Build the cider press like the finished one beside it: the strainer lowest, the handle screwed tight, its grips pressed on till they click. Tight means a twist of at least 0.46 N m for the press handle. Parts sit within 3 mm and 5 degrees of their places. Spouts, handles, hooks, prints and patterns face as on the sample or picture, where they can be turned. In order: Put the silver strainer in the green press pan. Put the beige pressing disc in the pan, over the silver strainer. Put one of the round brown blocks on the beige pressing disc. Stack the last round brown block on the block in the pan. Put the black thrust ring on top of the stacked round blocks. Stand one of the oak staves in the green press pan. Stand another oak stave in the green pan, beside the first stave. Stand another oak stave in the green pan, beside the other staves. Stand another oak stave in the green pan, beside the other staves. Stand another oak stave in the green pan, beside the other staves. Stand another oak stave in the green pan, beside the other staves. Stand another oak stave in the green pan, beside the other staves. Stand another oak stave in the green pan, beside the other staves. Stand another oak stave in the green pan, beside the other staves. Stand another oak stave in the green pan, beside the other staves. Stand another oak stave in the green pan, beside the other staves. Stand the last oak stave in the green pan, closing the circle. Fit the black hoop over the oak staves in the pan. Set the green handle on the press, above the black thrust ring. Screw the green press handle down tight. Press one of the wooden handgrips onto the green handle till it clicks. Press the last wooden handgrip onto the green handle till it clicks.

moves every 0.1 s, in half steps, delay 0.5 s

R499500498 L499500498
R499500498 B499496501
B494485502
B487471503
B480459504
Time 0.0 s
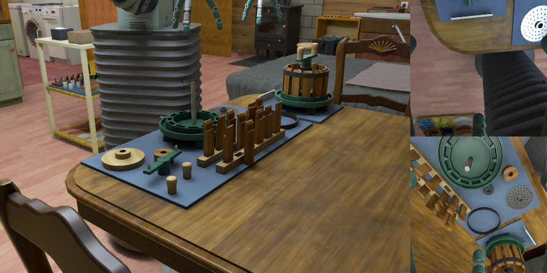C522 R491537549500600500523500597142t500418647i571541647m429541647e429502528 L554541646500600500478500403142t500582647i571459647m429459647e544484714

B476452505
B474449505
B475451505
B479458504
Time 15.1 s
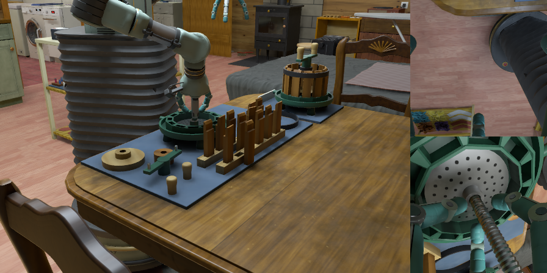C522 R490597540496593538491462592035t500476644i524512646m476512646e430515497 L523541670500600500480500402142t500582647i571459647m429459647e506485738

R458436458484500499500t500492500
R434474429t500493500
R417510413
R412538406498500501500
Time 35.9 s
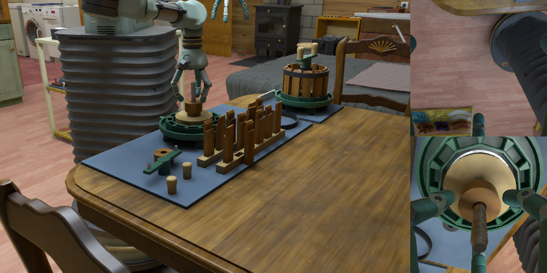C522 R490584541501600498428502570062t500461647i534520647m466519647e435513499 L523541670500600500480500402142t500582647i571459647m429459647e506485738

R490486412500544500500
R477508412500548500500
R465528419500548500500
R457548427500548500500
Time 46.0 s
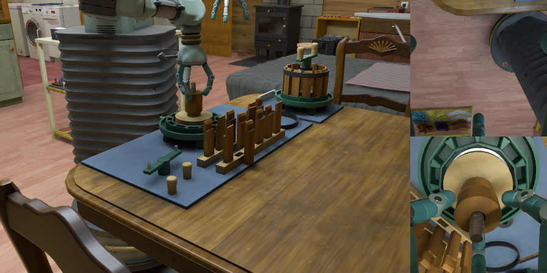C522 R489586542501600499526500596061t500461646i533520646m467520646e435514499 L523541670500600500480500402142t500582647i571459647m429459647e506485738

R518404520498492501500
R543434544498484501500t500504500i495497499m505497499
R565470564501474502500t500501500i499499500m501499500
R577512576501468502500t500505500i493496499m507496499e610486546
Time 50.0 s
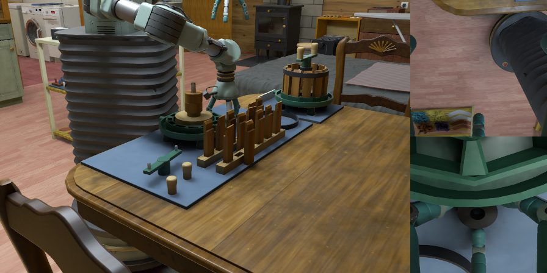C522 R516620568500600500478500598054t500465647i531518646m470517647e472533520 L523541670500600500480500402142t500582647i571459647m429459647e506485738

Rt500499500i496498500m501499500
Ri496498500
Rt500505499i496498499m504497498
Rt500511497i491495496m511494496
R499498498t500515495i485491493m518490493
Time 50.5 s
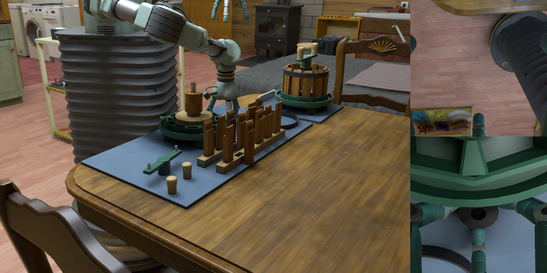C522 R516620568500600500478500598044t500470647i526515646m474515647e472533520 L523541670500600500480500402142t500582647i571459647m429459647e506485738

R499496498t500514495i484491492m518490492
R499484498
R497468499i484492493
R497440499
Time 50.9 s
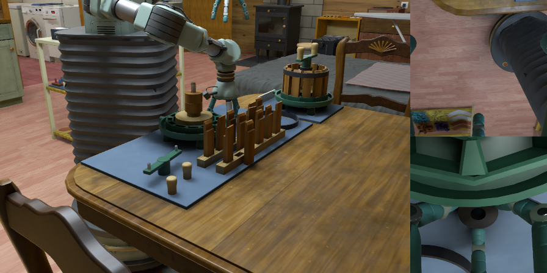C522 R516620568500600500478500598043t500469647i524514647m474515647e472533520 L523541670500600500480500402142t500582647i571459647m429459647e506485738

R497414499
R496392495
R489382490
R476380478
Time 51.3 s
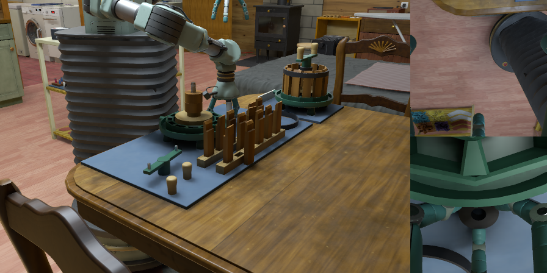C522 R516619568500600500478500598040t500472646i524513646m476515646e472532520 L524541670500600500480500402142t500582647i571459647m429459647e506485738

R462382467i484493494
R453384456e442428461
R446386450
R441394444
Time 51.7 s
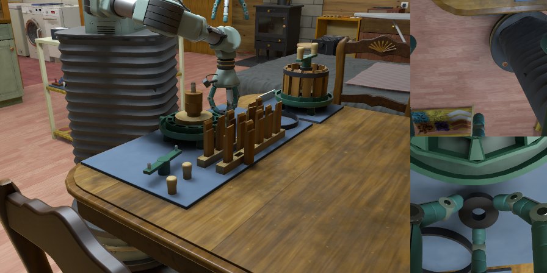C522 R516607567500600500478500598040t500472646i524513646m476515646e471525518 L523541670500600500480500402142t500582647i571459647m429459647e506485738

R436406439
R428428430
R423454424i484494493
R425486429
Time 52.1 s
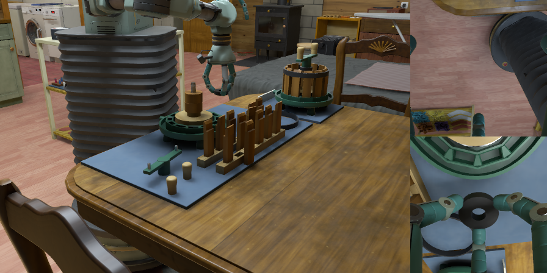C522 R510585562500600500478500598040t500472646i524513646m476515646e461510510 L523541670500600500480500402142t500582647i571459647m429459647e506485738

R438508443
R462514465
hold
R496502495
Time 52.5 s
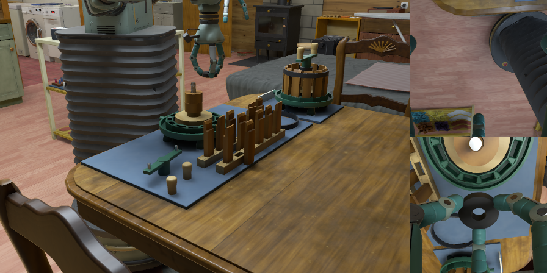C522 R501571552500600500478500598040t500472646i524513646m476515646e449505505 L523541670500600500480500402142t500582647i571459647m429459647e506485738

hold
hold
hold
R497504499
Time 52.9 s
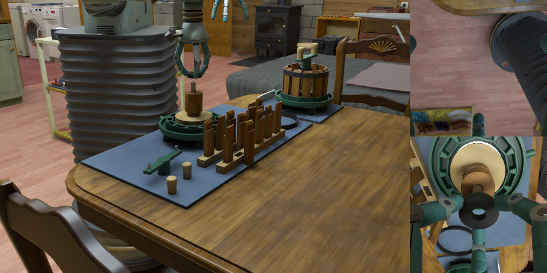C522 R490570542500600501478499598040t500472646i523514646m475514646e434507499 L523540670500600500480500402142t500582647i571459647m429459647e506485738

R496510497
R496518497
R497522499
R497530499
R498538501
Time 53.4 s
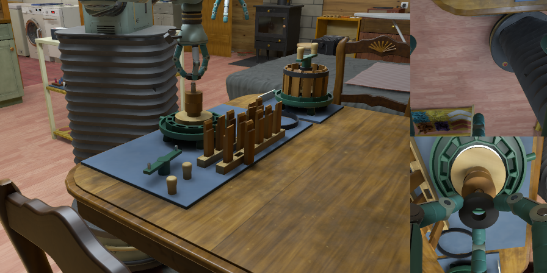C522 R490571541500600500478500598040t500472646i523514646m475514646e434507499 L523541670500600500480500402142t500582647i571459647m429459647e506485738

R497538499i483495494m517490493
R498532501
R497520499
hold
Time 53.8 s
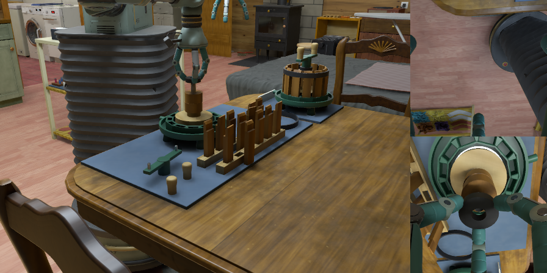C522 R490574541500600500478500598040t500472646i523514646m475514646e434509499 L523541670500600500480500402142t500582647i571459647m429459647e506485738

hold
hold
R498498501t500509497i488494495m514493495
Rt500503499i496498499m505497499
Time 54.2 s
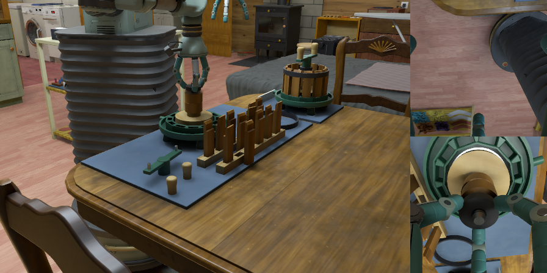C522 R490581541500600500478500598040t500472646i523515646m475515647e434511499 L523541670500600500480500402142t500582647i571459647m429459647e506485738

Rt500499500i501500500m499500500
Rt500498500i502501500m498501500
Rt500497500i502502500m497502500
Rt500496500i503503500m497502500
Rt500495500i505503500m496502500
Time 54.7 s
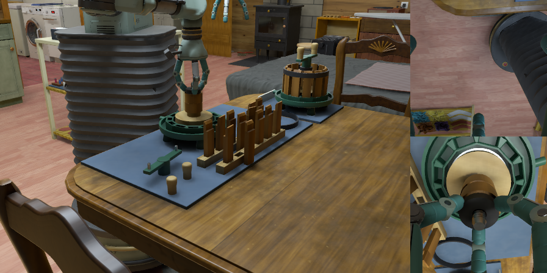C522 R490582541500600500478500598040t500472646i523515646m475515647e434512499 L523541670500600500480500402142t500582647i571459647m429459647e506485738

hold
Ri504500500
Rt500499500i502500500
R497496499
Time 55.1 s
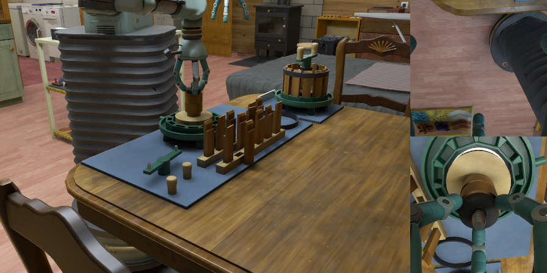C522 R490582541500600500478500598046t500469646i525516646m472516647e434512499 L523541670500600500480500402142t500582647i571459647m429459647e506485738

R497486499
R499470498
R499442498e496470502
R500422496499498498500
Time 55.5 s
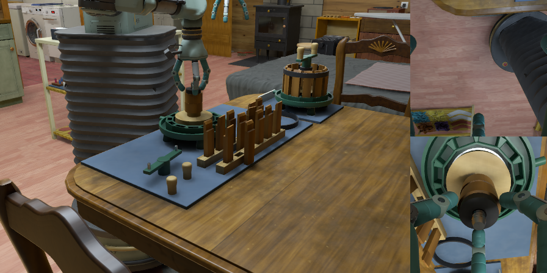C522 R490582541500600500478500598055t500465646i530518646m469518647e434512499 L523541670500600500480500402142t500582647i571459647m429459647e506485738

R504422476499490498500
R509440449500480500500t500504500i497498500m505497499
R515470423500468500500t500512500i490494500m511494499
R519494403500460500500i490494500m511494500
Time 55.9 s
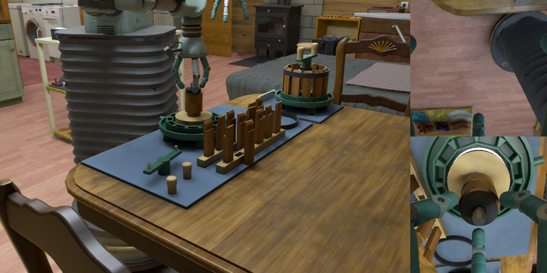C522 R490579541500600500478500598055t500465646i531518646m469518647e434511499 L523541670500600500480500402142t500582647i571459647m429459647e506485738

R520514396497456499500t500505500i496497500m504498500
R521526393497456499500t500504499i494496498m506497498
R522538395497454499500t500503500i497498500m503498500
R523544397497454499500t500504499i495497498m505497498
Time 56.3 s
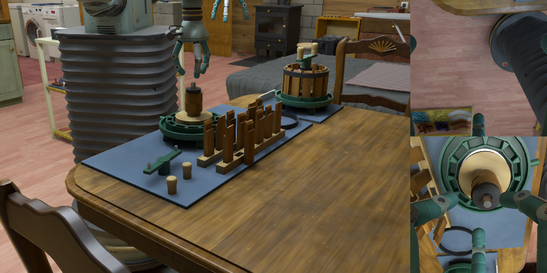C522 R492567534500600500468500595048t500469646i528517647m472516647e430505498 L523541670500600500480500402142t500582647i571459647m429459647e506485738

R521546398497454499500t500507497i491495496m509494496
R521548402497456499500t500501500i499499500m501499500
R517552417497462499500t500504499i495497499m505497499
R511552438499470498500t500498501i503502502m498502502
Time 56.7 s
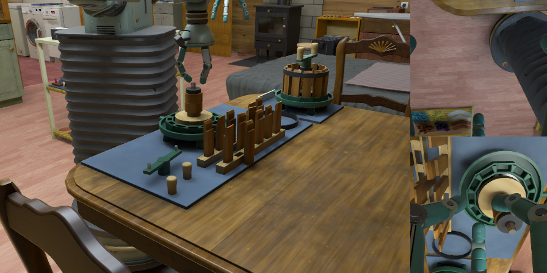C522 R496571516500600500445500584030t500477646i520512646m480512646e427507498 L523541670500600500480500402142t500582647i571459647m429459647e506485738

R505538463t500497501i503502502m496502502
R501518484499492498500m495503502
hold
hold
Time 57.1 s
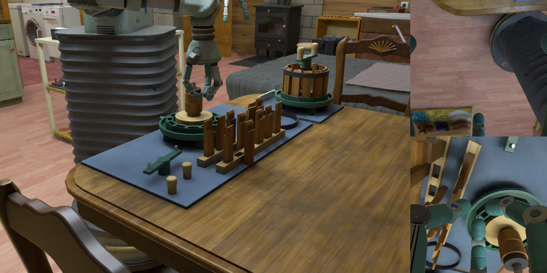C522 R500579499501600500426501567021t500481645i516509645m485509645e429510498 L523541670500600500480500402142t500582647i571459647m429459647e506485738

hold
hold
hold
hold
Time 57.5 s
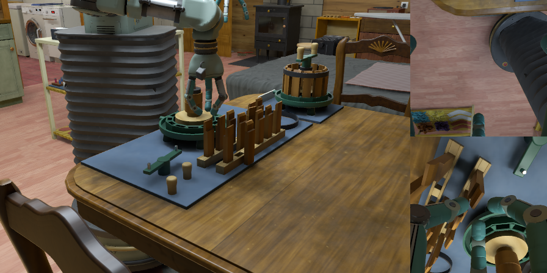C522 R500584495501600499421501561027t500478646i518511646m481511646e431512498 L523541670500600500480500402142t500582647i571459647m429459647e506485738

hold
R499506503
R499516503
R498532501e510506502
R498544501e514510502
R497542499
R498534501
hold
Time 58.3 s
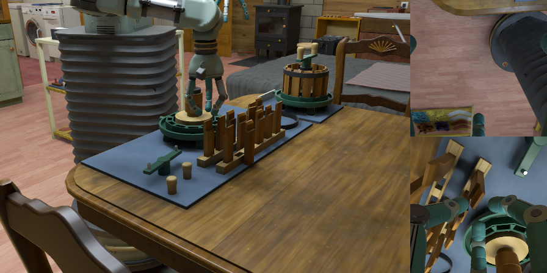C522 R501586495501600499421502561028t500478646i519511646m481511646e431512498 L523541670500600500480500402142t500582647i571459647m429459647e506485738

R496508502
hold
Rt500503500i497498500m503498500
Rt500504500i496498500m504498500
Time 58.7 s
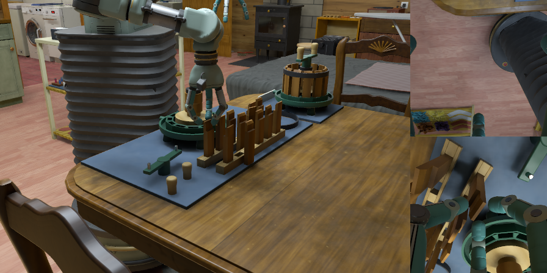C522 R501593495501600499421501561028t500478646i519511646m481511646e432514498 L523541670500600500480500402142t500582647i571459647m429459647e506485738

hold
Rt500504500i496498500m504498500
Rt500504500i496498500m504498500
Ri496497500m504498500
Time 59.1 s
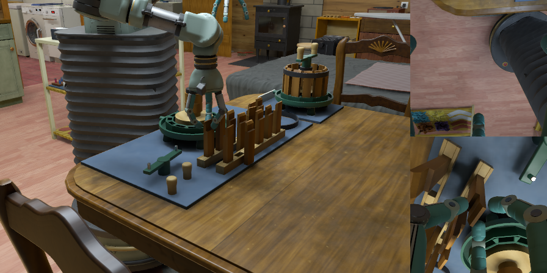C522 R500594495501600499421501561028t500478646i519511646m481511646e432514498 L523541670500600500480500402142t500582647i571459647m429459647e506485738

Rt500504501i496497500m504497500
Rt500504501i496497500m504497500
Rt500499500i499500500m504497500
Rm505497499
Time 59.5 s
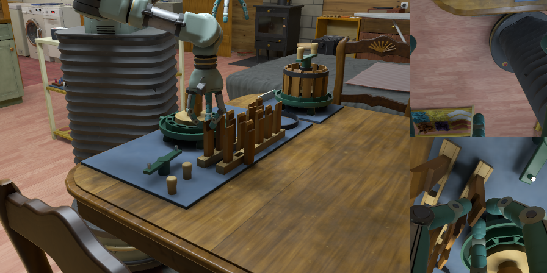C522 R500594495501600499421502561017t500483646i514508647m486508647e432514498 L523541670500600500480500402142t500582647i571459647m429459647e506485738

Rm506496499
Rt500507497i493495496m507496496
Rt500520490i478487485m520488485
Rt500530481i467481471m530482471
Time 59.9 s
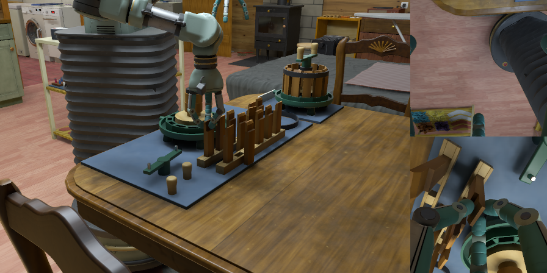C522 R500594495501600499421502561011t500486648i511507647m489507647e432514498 L523541670500600500480500402142t500582647i571459647m429459647e506485738

R500494500t500532478i467480468m531479467
R498480501i468480468m530479469
R498460501500498500500t500529480m531480467
R495430509500494500500
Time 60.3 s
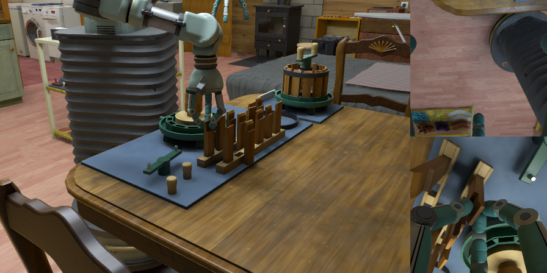C522 R500594495501600499421502561004t500486646i507505645m494505646e432514498 L523541670500600500480500402142t500582647i571459647m429459647e506485738

R493408519500490500500
R486402542500478500500
R481408564500466500500
R483414581500458500500
